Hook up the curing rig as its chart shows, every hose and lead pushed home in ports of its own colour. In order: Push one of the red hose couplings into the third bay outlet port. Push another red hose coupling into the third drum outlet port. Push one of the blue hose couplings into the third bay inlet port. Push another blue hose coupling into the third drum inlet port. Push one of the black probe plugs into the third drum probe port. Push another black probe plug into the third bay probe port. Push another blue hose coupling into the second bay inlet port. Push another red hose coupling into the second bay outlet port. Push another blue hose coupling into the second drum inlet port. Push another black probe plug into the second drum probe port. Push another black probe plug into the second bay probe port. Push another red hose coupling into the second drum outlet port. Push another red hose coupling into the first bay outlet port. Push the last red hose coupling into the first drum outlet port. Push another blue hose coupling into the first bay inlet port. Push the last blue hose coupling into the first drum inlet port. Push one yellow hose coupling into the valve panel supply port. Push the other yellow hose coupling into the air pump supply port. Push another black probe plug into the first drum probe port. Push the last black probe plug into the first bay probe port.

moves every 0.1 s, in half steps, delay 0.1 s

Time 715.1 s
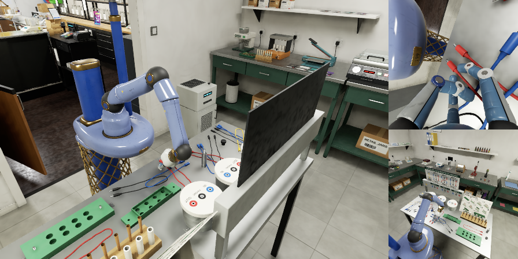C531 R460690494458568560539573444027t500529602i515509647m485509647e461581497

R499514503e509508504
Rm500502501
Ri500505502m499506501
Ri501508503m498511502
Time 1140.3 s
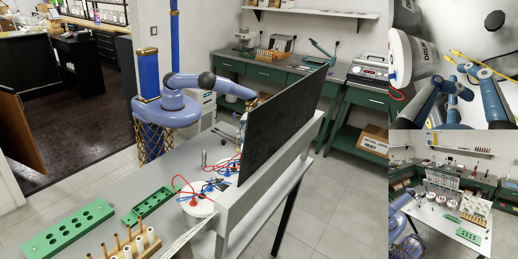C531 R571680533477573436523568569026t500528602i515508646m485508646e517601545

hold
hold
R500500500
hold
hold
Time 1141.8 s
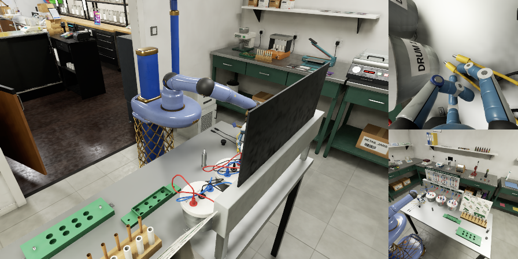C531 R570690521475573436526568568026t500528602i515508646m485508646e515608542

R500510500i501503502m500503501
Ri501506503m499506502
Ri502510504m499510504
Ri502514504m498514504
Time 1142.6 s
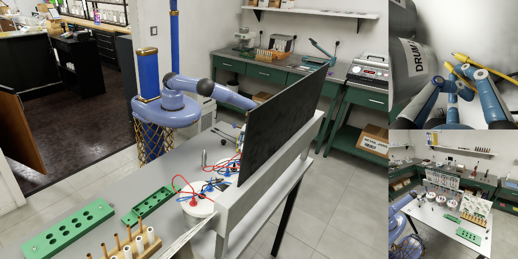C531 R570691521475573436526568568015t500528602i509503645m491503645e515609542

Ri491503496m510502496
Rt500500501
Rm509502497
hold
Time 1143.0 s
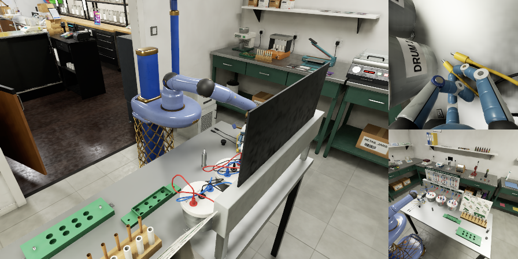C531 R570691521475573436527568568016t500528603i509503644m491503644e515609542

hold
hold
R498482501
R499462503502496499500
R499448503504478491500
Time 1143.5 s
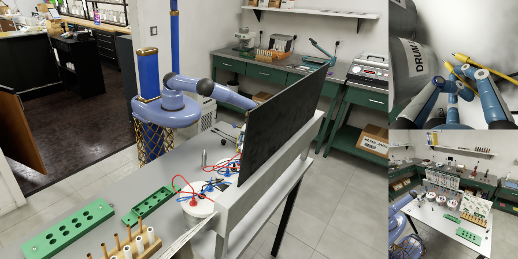C531 R570689521476573436526568568017t500528603i509505645m491505645e515608542

R501442506508460485500
R501432511509450482500
R507424519508446480500e404436480
R516420526508448480500e407446485
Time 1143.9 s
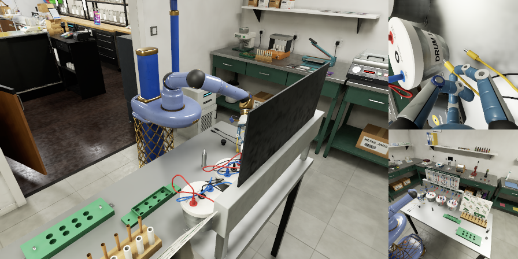C531 R571677523502577437512563577017t500528603i509505645m491506645e503596538

R522418529509450482500
R531420534509452482500
R542422534509454482500
R553426529508456485500
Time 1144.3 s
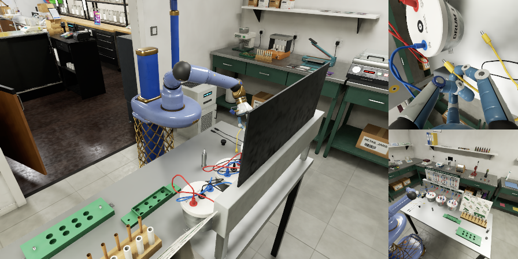C531 R578659531535578449490558581017t500528603i509505645m491506645e483585537

R563428522508456485500
R574432509508460485500e487516489
R581440496508462485500e505530484
R589460477506466486500e523542484
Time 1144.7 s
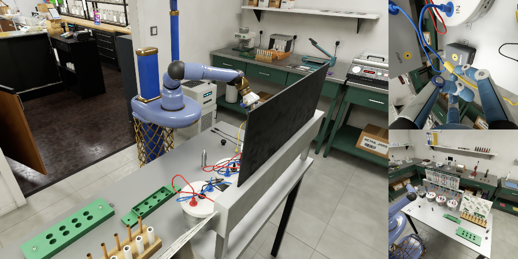C531 R591646534553577464474556579017t500528603i509505645m491506645e480585536

R592478459504470487500e535550484
R591496444505474488500e545554488
R586506435504478491500e552544496
R574510435503486492500e554532504
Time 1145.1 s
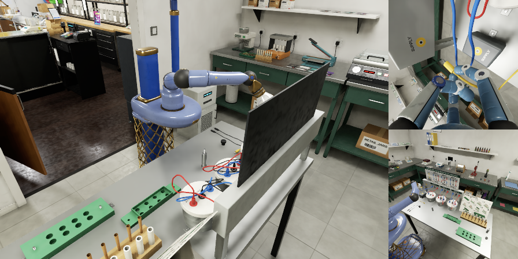C531 R612643524565573481460555574017t500528603i509505645m491506645e490596533

R561506444501492493500e553518511
R541504461e537512510
R524502476
R512502489
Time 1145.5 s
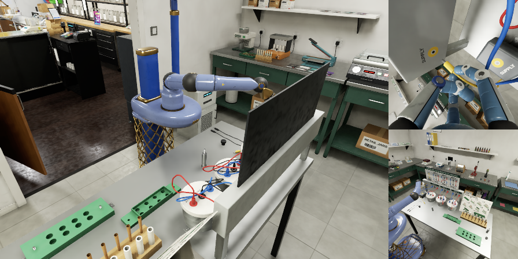C531 R622644515568572484459555572017t500528603i509505645m491506645e498600535

R508500494
hold
hold
hold
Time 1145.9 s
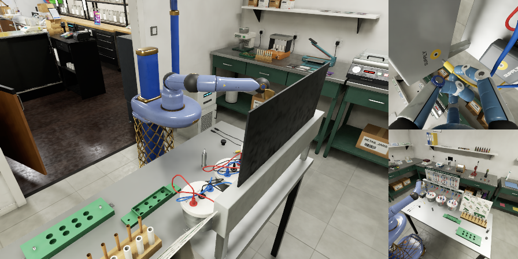C531 R623644515568572483459556572017t500528603i509505645m491506645e499600535

R503498494
R509496486
R511494486499502498500
R511494486
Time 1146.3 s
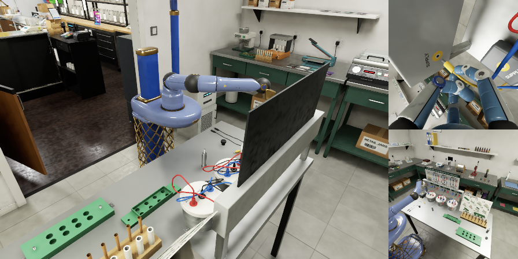C531 R624643513568571483460556573017t500528603i509505645m491506645e501601536

R508496489
R510500493
R509502495
R508502498
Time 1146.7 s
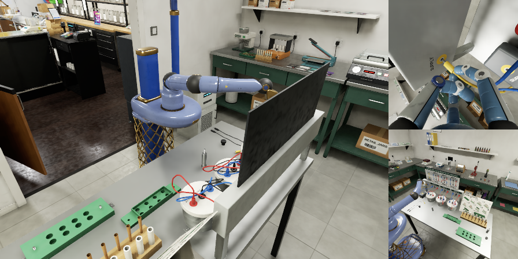C531 R626643511568571482460556573017t500528603i509505645m491506645e503602537

R508502498
R507502496
R506500495
R503498494
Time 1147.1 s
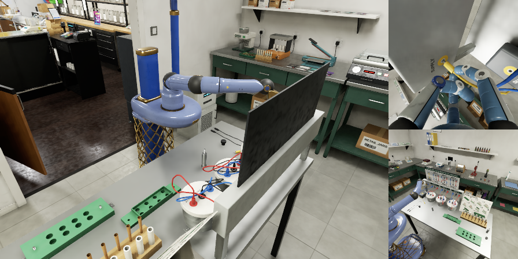C531 R627643510568571482460556573018t500528603i509506645m491506645e505603537

hold
R503500496
hold
hold
hold
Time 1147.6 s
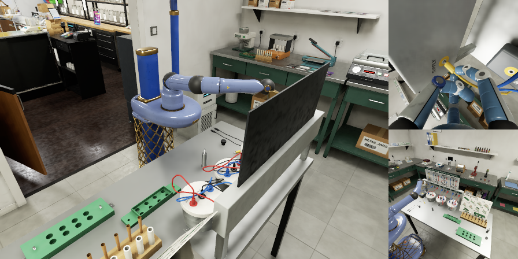C531 R628643510568571482460556573018t500528603i509507645m491507645e505603537

R503500496491506491500
R502498495483512484500
R502498495481514481500
R503500496483512480500
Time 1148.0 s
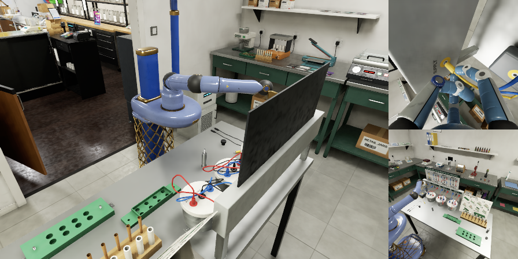C531 R628642509572564474468564570019t500528603i509508645m491508645e502599537

R506502495483512480500
R508500494483512480500
R512498489488508486500
R514498484
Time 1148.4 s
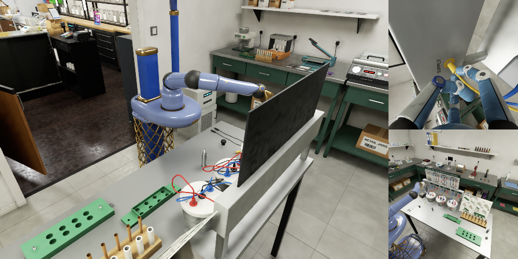C531 R628642509577551461483575564021t500528603i509510645m491510645e500597537

R513496482
R509494482
R509496482
R508498485
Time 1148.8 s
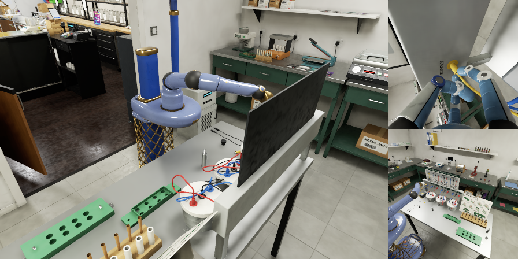C531 R629641508578550461483576563025t500528603i510514645m491514646e501597537

R503502494
R500504500
R496506505
R494504505i491495496m509494496
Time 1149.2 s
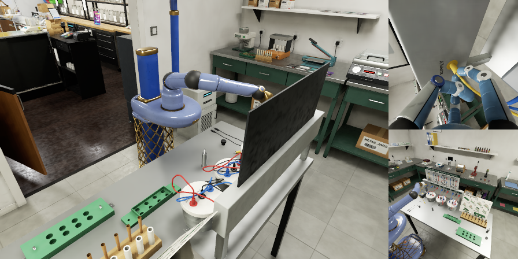C531 R629642508577550461484576563023t500528603i509512645m491512646e500597537

R494502505i490498496m510497496
hold
hold
R498498501
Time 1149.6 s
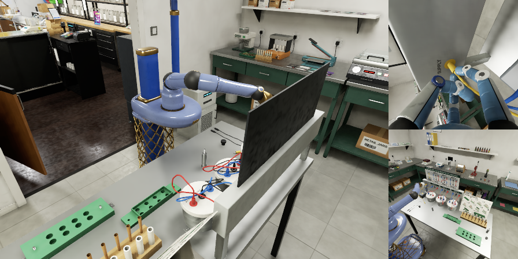C531 R628643509578549460484576563019t500528603i509508645m490508646e499597536

hold
Ri507504500m495503500
Ri507504499m492504500
Rt500500498i507504499m493504499
Rt500500497i505502500m496502500
Ri501499502m500499501
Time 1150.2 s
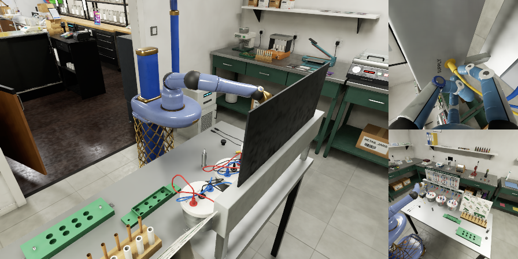C531 R628642509578549460484576563029t500528601i515512644m484512645e499597536

Ri499497502m501497501
Rt500500501m502497501
hold
Rt500500502i499499500
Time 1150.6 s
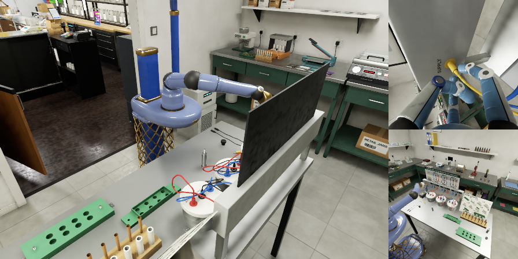C531 R628642509577549460484576563027t500528600i515510646m485509647e499597536

Ri500499500
hold
Rt500500501
hold
